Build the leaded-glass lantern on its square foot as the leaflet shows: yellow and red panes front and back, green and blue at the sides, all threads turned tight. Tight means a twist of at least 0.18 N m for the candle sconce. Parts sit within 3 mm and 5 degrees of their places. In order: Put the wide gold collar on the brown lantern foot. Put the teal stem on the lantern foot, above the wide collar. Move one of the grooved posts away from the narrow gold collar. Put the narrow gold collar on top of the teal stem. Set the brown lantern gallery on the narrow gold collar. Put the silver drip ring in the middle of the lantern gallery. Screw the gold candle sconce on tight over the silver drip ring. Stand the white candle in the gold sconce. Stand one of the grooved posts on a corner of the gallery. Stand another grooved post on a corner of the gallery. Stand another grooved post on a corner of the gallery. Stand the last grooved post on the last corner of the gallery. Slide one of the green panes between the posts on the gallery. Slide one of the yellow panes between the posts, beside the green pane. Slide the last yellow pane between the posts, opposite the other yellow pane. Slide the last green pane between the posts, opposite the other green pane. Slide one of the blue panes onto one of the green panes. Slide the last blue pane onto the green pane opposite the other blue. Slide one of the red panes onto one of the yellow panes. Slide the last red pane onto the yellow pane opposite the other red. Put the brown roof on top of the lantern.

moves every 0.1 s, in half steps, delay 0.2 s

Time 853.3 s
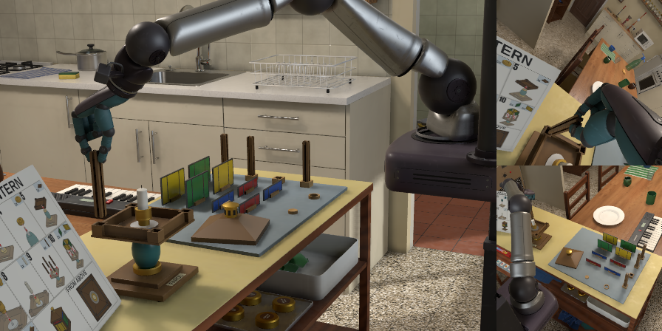C515 R426586588498600502408497540004t516533624i516557626m507545563r490543556l478542551e531515623

hold
hold
hold
R503496502
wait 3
R505504503
R505510503502500501500
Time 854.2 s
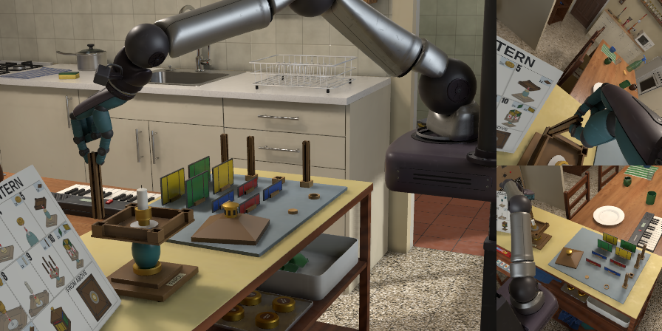C515 R426586588497600502408497539004t516533624i516557626m507545563r490543556l478542551e530515622

R505514503
R504516500
R504520500
R503522502
R502522501
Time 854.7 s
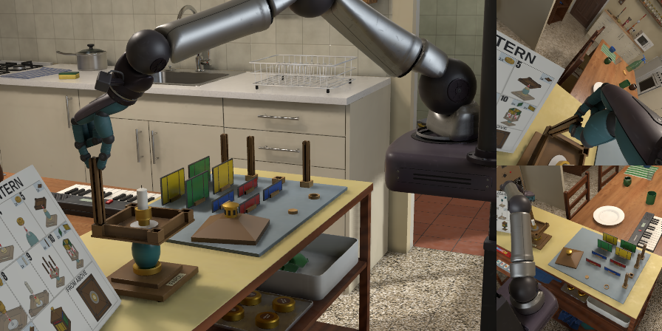C515 R426589588497600502408496539004t516533624i516557626m507545563r490543556l478542551e530516622

R502520501
R503512499
R504506500
hold
hold
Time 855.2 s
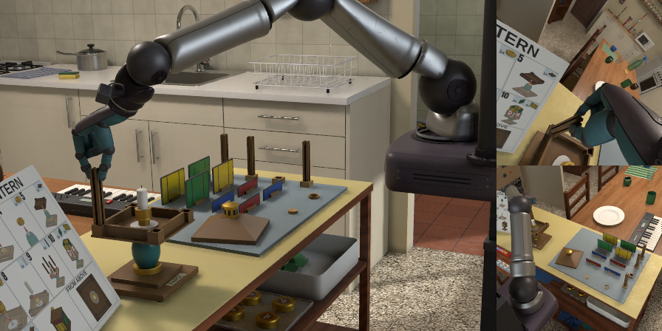C515 R426593588497600502408496539004t516533624i516557626m507545563r490543556l478542551e529517621

R503498502t501514496
Rt501511497i502489496
Rt500504499i500496499
R503496502t500499500i500501500
Rt500497500i499503500
R503492502t500495500i499505500
R504470505t500492500i499511499m500498503r500498504l500499504
R508442514t500495500i500509499m500499503l500499503
R520422543t500499500i500505500m499499507r500498507l501498506
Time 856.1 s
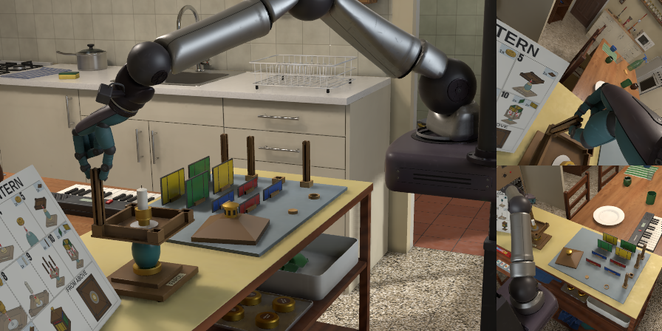C515 R426593589497600502408496539009t515529624i515560626m507545563r490543556l478542551e529517621

R533418573500502500500m499500506l500500503
R544432602i500499500m500500506l500500503e550434567
R552446613m500500505r500500502l500500502e556436572
R555464620m500500502r500500502
R558474622498502499500m500500502r500500502
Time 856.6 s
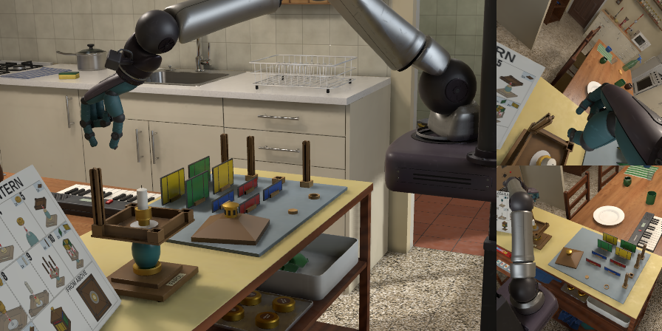C515 R431579599496600502408496540016t515526624i515569626m506544571r490541563l478540557e536507629

R562484623l501500501
R565488623r500499501
R567494622500502500500
R568496620l500499501
R571502619
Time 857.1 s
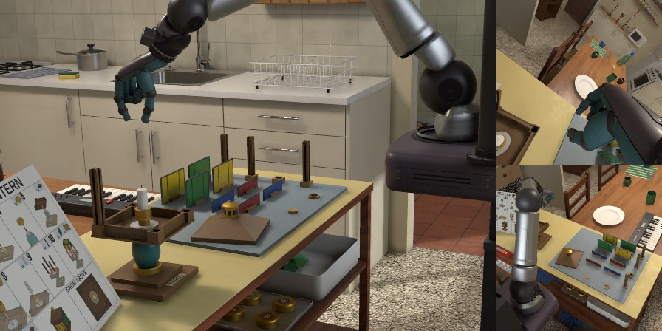C515 R443574626497600502409496541015t515526624i515568625m506543574r490541565l479540559e551494643

R571504619501502498500e564476538
R574508619
R575510617500502500500
R577512613500502500500
R579514613
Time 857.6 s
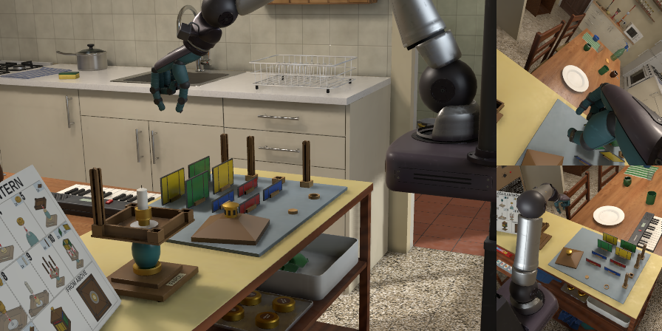C515 R458574653497600502409496542015t515526624i515568625m506543574r490540566l478539560e566487651

R580516611500502500500
R580518611
R581520609500502500500
R584522608498502499500
R585524607e548504545
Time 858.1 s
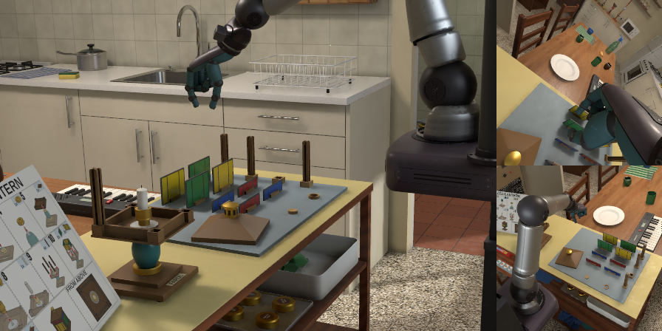C515 R475578678497600502410496543015t515526624i515568625m506543574r490540566l478539560e579484656

R586526605500502500500e552508551
R587530603500502500500
R588532601500502500500
R589534600500502500500
R590536598500502500500
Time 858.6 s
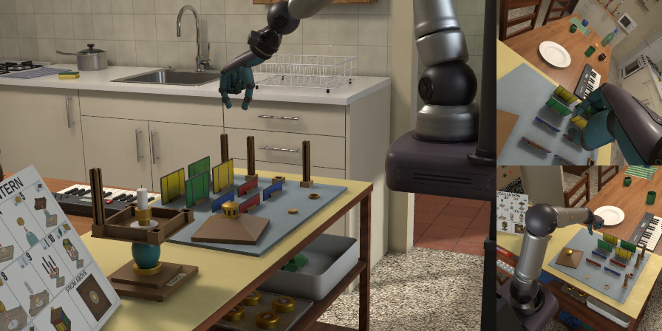C515 R493584702497600502410496544015t515526624i515568625m506543574r490540566l478539560e590485666

R591540596500502500500
R590542593500502500500
R589548591
R590552589500502500500
R589560583
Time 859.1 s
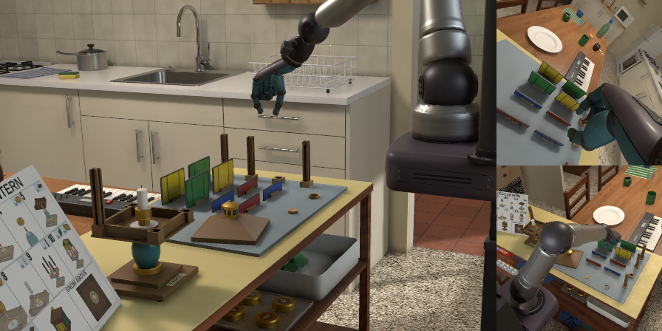C515 R512592724497600501411497546015t515526624i515568625m506543574r490540566l478539560e603491679

R586566580
R576580569
R564590558
R541588537
R523572517
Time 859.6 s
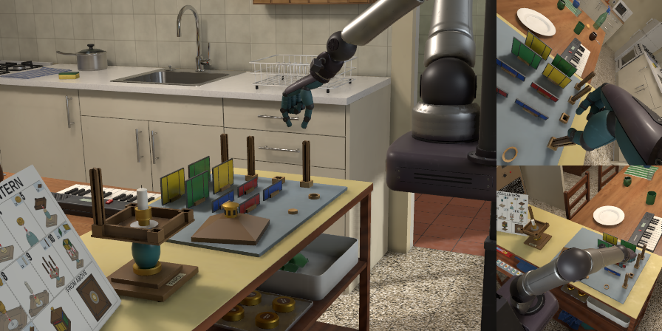C515 R531606743497600501411497546015t515526624i515568625m506543574r490540566l478539560e618504693

R508544502
hold
hold
hold
hold
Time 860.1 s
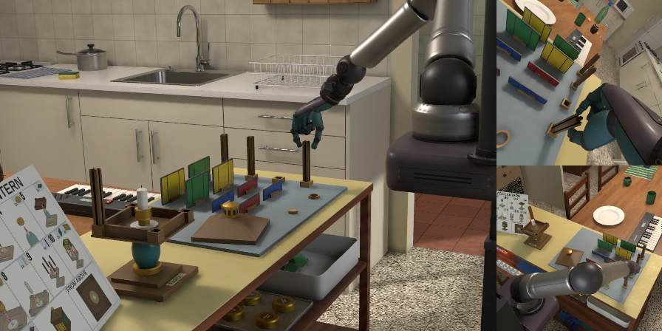C515 R536621748497600501411497546015t515526624i515568625m506543574r490540566l478539560e621513701

hold
hold
R498500495
hold
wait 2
Rt500505500i500496500
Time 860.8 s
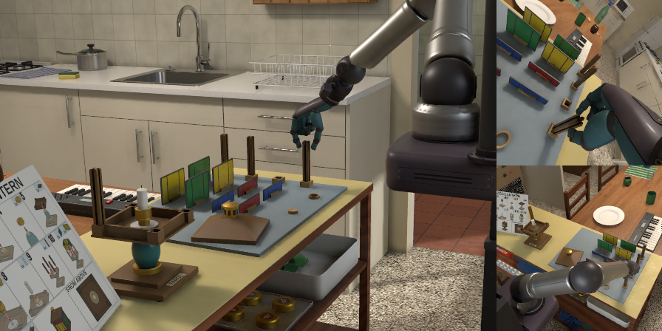C515 R536621748497600501411497546015t515526624i515568625m506543574r490540566l478539560e620513701

hold
Rt500505500i500496500
Rt500504500i500496500
Rt499504500i500496500
Rt499504500i500495500
Rt500505500i501495500
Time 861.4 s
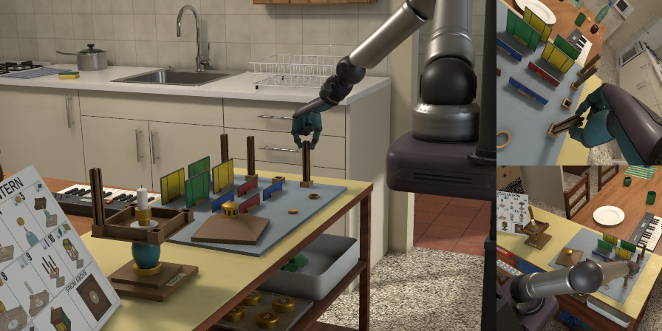C515 R536621748497600501411497546007t515531624i515564625m506543574r490540566l478539560e620513701

R501498498t501503499i501497499
Rt501508497i501492497m500500498r500501498l500501498
Rt502513495i502487495m500500497r500500497l501500497
Rt501514495l501501497
Ri502487496m500500497r500500497l501501497
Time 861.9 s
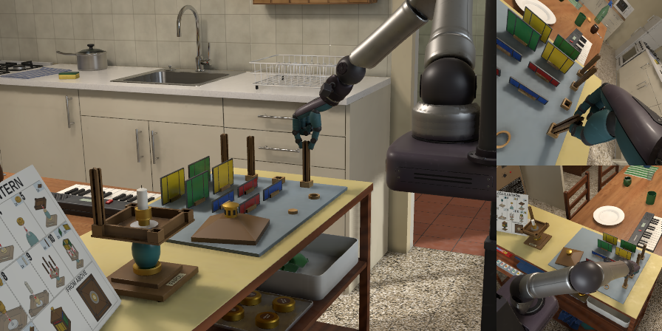C515 R536621748497600501411497546004t515534625i516561625m506544574r490540565l478539559e620513701

R499494497m500500497r500500497
R498476495m500500497l500500498
R494452490m500500497r500500497l500500498
R479426472500496500500e507464467
R459412450500490500500m500500497r500501497l500501498
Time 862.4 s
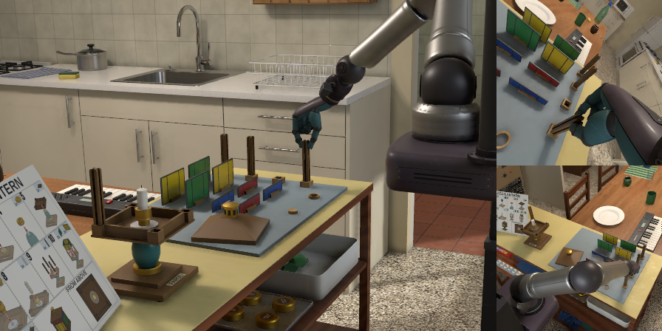C515 R536620748497600501411497546002t515535624i516560625m507544569r490540561l479540555e620512701

R441414429500484500500
R431426414500480500500m500500497l500501498
R425440404500476500500m500500497r500501499
R423448400500474500500
R422454397500472500500
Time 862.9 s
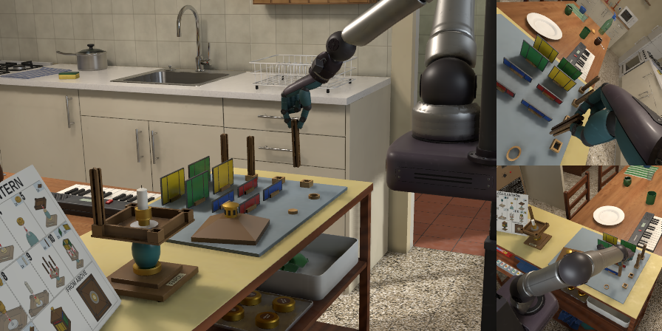C515 R527603737497600501408497539002t515535624i516560625m507544565r490541558l478541552e619503692

R423460396500470500500m500501499r499501499
R426464390497468501500
R427468389497466501500
R428470387499464502500
R428474387500462500500
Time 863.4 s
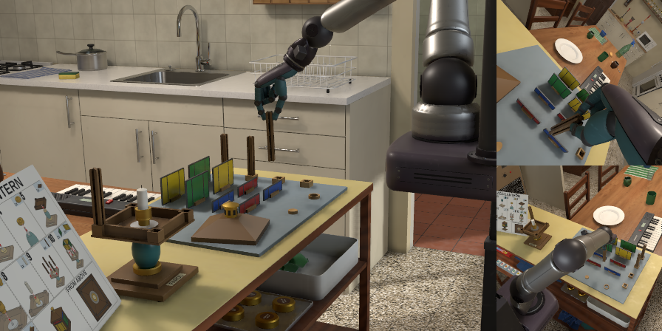C515 R509593714497600501402497518003t515535624i516560625m507545562r490542556l478541551e611498688

R431476384500462500500e456510517
R434478384500462500500
R437478383499460502500
R438480381499460502500
R441482380499460502500
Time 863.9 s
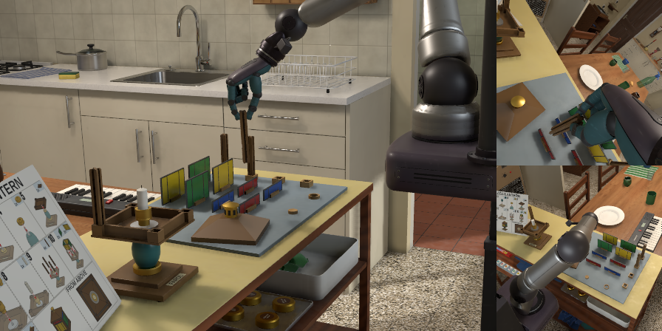C515 R493588689497600500401497489003t515535624i516560625m507545562r490542556l478541551e602499690

R443484377500460500500
R445484376500460500500
R448488375500460500500
R451488374500460500500
R451490374499460502500e409536500
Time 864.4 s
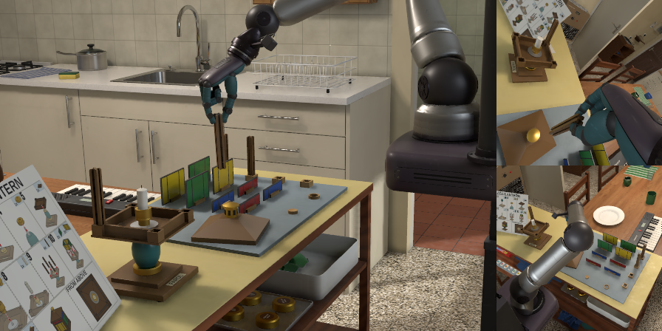C515 R480584662497600499409497459003t515535624i516560625m507545562r490542556l478541551e586502693

R453490374499460502500
R456492373499462502500
R460494370500464500500
R463494370500464500500
R464496370500466500500
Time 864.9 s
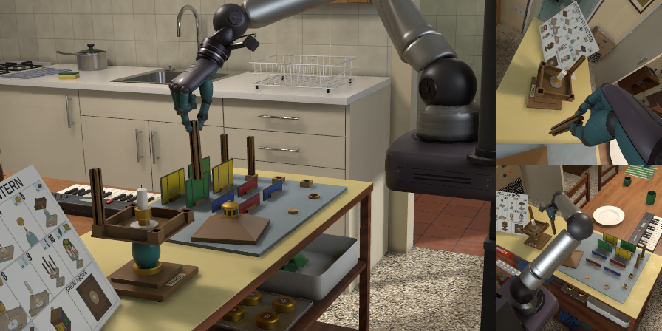C515 R469582634498600498426497433003t515535624i516560625m507545562r490542556l478541551e566509691

R466498371499468502500
R467500370499470502500e408542442
R470502369499472502500
R474506369499474502500
R477510373500476500500
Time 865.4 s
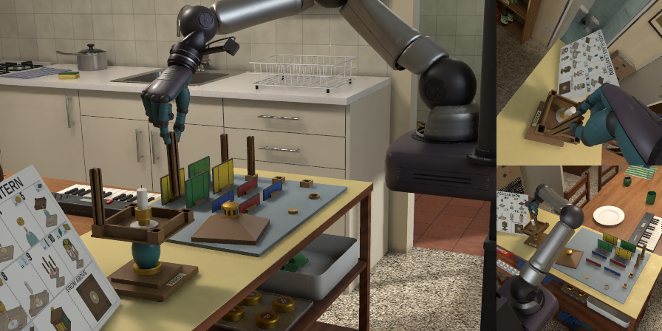C515 R460582604499600498445497416003t515535624i516560625m507545562r490542556l478541551e545516680

R484516393500480500500
R487520420499486502500
R495514456
hold
R504500497
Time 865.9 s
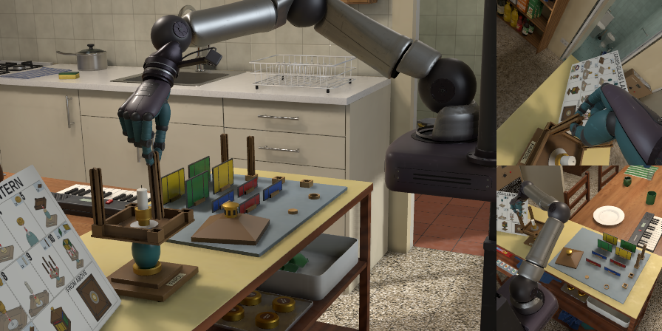C515 R455585578499600498461498408003t515535624i516560625m507545562r490542556l478541551e530524664

hold
Rt502512496i503486495r500501499
R502498501
hold
R503500504497500501500
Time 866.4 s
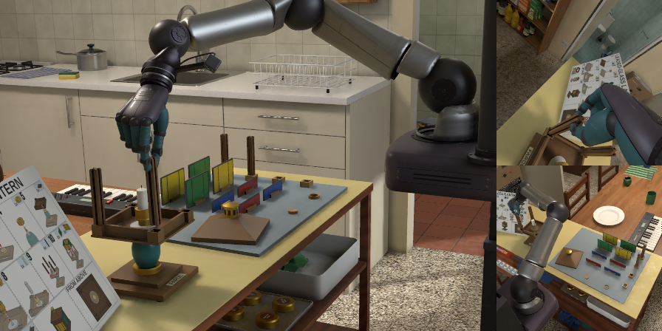C515 R454586576499600497462497408003t515535624i516560625m507545562r490542556l478541551e529525662

R503506506495502502500
R504508509494504503500
R503506506
R503506502
R502510501
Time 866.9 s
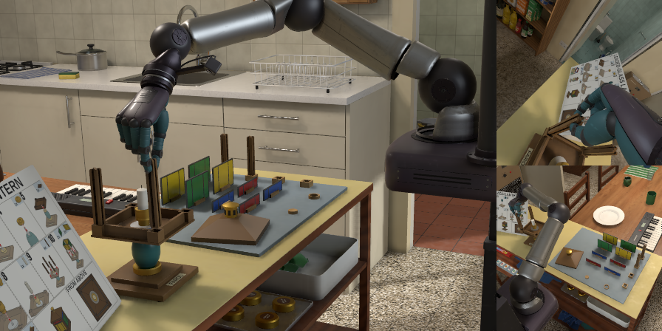C515 R454587577498600495460494408003t516535624i517560625m507545562r490543556l478541551e529526664

R503516502
R503520502
R503524502
R503530502
R504528500
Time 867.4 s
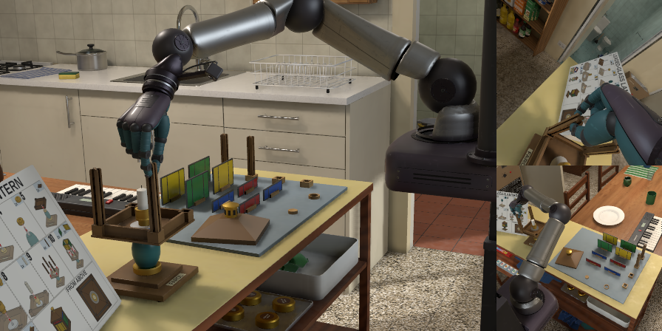C515 R454589577497600494460493409003t515535624i517560625m507545562r490543556l478541551e529526665

hold
hold
hold
Rt504522492i502478491m500500501r500500501
Rt506534484i506467482
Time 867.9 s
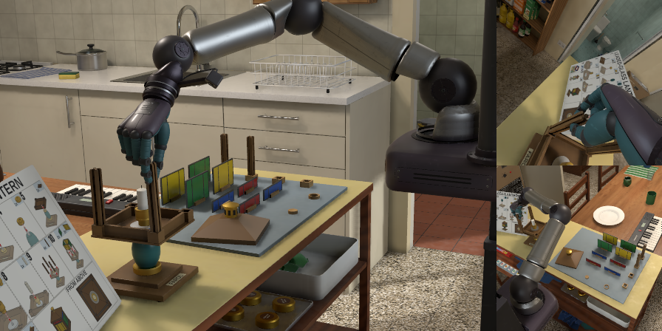C515 R454592577497600494460493409003t515535624i517559625m507545562r490543556l478541551e528528665

R504506500t507536482i507466481
R506500501
R506494501r500500499
R506488501
R504488500e499504502
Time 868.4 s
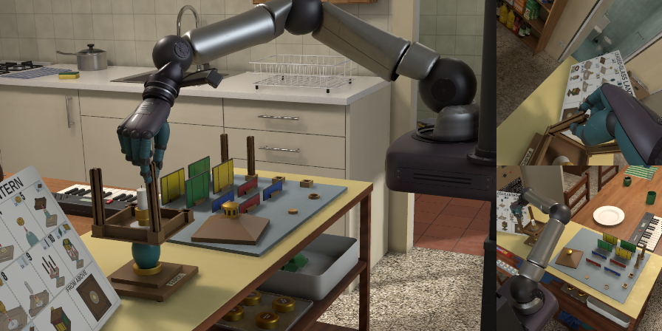C515 R454592577497600494460493409001t515536624i516559625m507545563r490543557l478541551e528527665

Rt505529487i506472486m500500499r500501499l500501499
Rt504521492i504479491m500501498
Rt503516495i503484494
Rm499500500
hold
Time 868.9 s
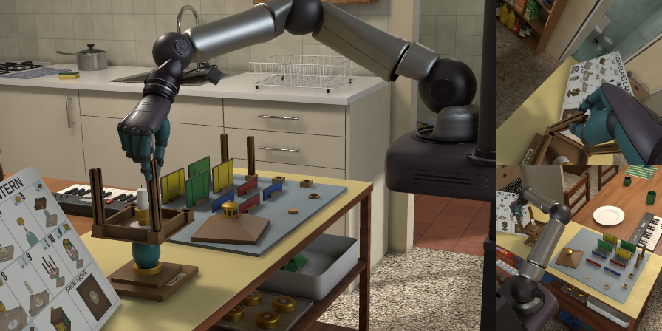C515 R454591577497600494460493409002t517535624i517559625m507545562r490543555l478542550e528528665

hold
R505498503
hold
R504498505
hold
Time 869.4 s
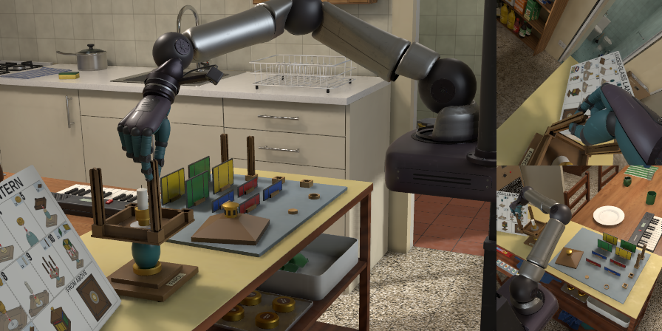C515 R454591577497600494460493409003t517535624i516559625m506545562r490543555l478542550e528528665

R503498502
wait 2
R503498499506498501500
R501498498511494504500
R500500496
R501502498
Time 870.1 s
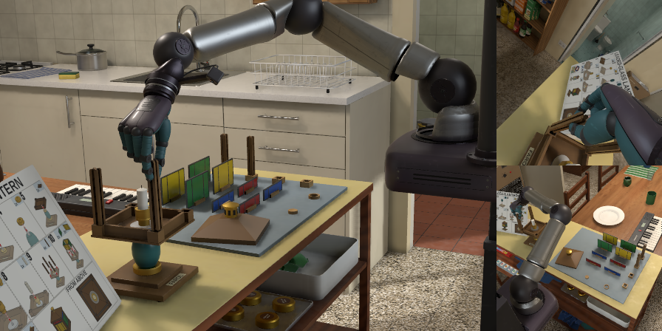C515 R454591577497600495460494408003t517535624i517559625m506545562r490543555l478542550e529527665

R502506501502500501500
R503510502
R503516502
R504520500
R503522502
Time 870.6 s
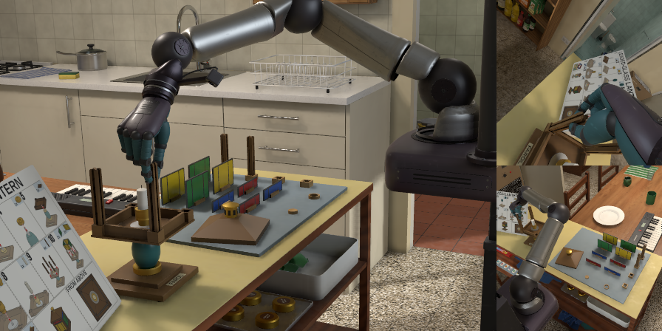C515 R454592577496600499462498407003t517535624i516559625m506545562r490543555l478542550e528527663

R503520502
R503512502
hold
hold
hold
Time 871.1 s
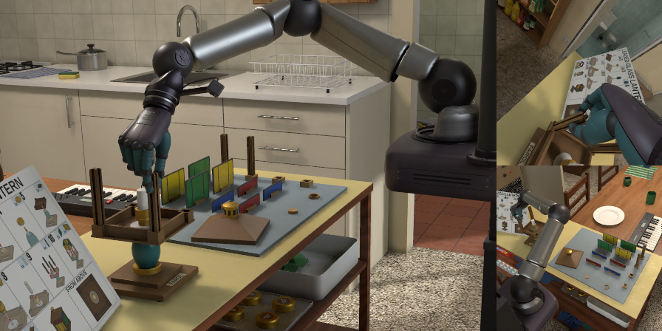C515 R454597577496600499462498407003t517535624i516559625m506545562r490543555l478542550e527528663

Rt501509497i501492497
R502498501t500499500i500499500
Rt500498500i500502500
R503494499t500496500i500504500
R504472500t500492500i500508500m500500502r500499502l500499502
R504442505t499492500i499508500m500499507r500496504
R509416525500504500500t499495500i499504500m500499506r500499505l501498506
R515406552500508500500t499499500m500500506r500499503l501498506
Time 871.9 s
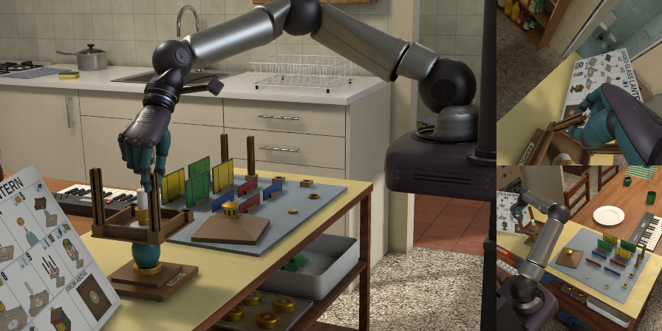C515 R454595577496600499462498407012t516528625i516566625m506545563r490543556l478542551e527528663

R522414583500514500500m500501504r500500506e556452552
R529432605500518500500
R533454619498522499500m500500502r500499505l500500502
R532466623498526499500m500500502r500500502
R533478626499528497500
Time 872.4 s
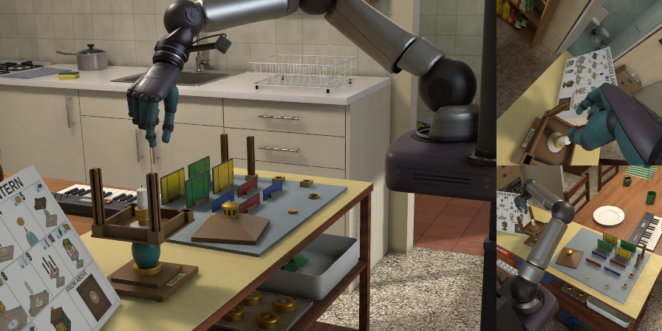C515 R457577592495600500454498411016t515525625i516568625m506545571r490540564l478540558e537518671

R534484629501530498500m500500502
R534490629501530498500e587474550
R535494631500532500500m500499501l501499501e587478546
R533498630498534499500m500499501e583480539
R533500630498536499500e584478530
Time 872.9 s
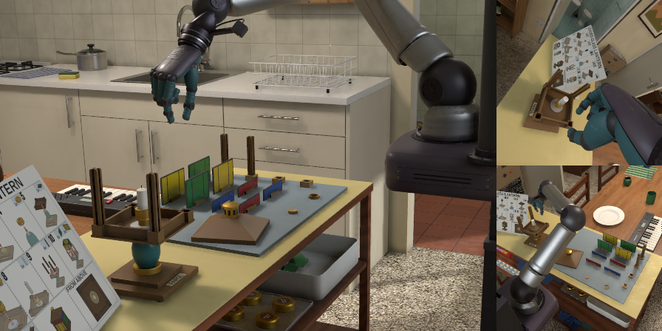C515 R464573620496600500435498424016t515526625i516568625m506544573r490540566l478540559e557509684

R534502629498536499500e579480523
R534506629501536498500e574482518
R534508629501536498500e570484514
R534510629500538500500e566486509
R534512629500538500500e561490506
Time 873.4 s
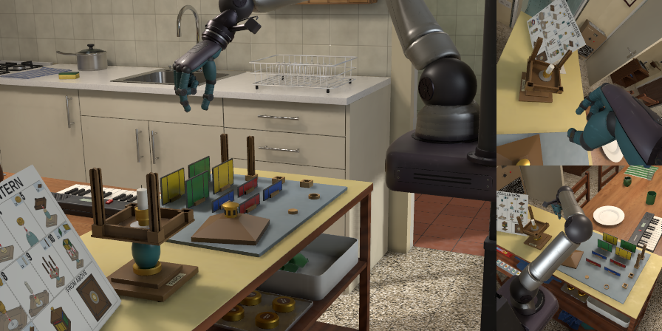C515 R471574649496600500417497444015t515526625i516568625m506543574r490540566l479539560e575504691

R533514626500538500500
R533518626500538500500
R533520626500538500500
R532520628500538500500
R532522628500538500500
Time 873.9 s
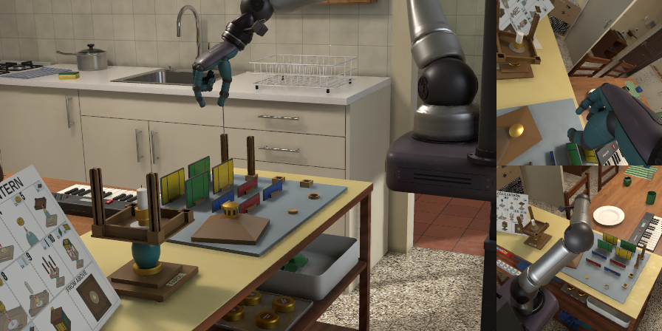C515 R478577678497600501404497471015t515526625i516568625m506543574r490540566l479539560e589502693

R533524626500538500500
R532526623500536500500e518508512
R532528623500536500500e514514517
R531532625500534500500e508516518
R532536623500534500500e502518517
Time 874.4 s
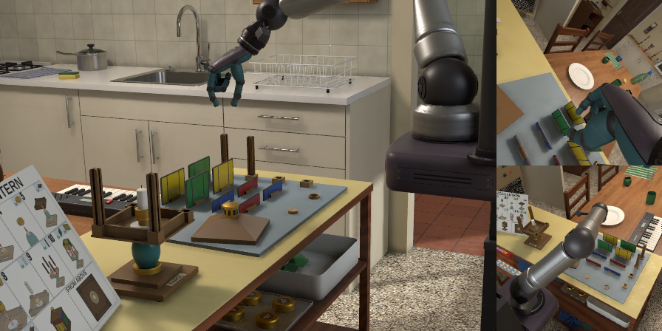C515 R484583706497600501400497499015t515526625i516568625m506543574r490540566l479539560e595502694

R531536622500532500500
R532540620500530500500
R532544620502528501500
R531548618502528501500
R530552615502526501500
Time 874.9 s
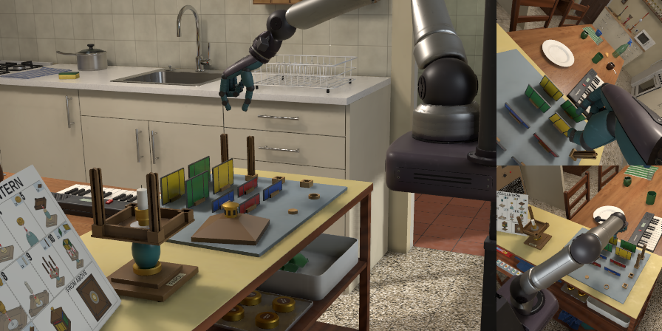C515 R491591734497600500403497524015t515526625i516568625m506543574r490540566l479539560e596507699

R529560610500524500500
R527570604500520500500
R523582590500518500500
R520590575502514501500e489570540
R513586546
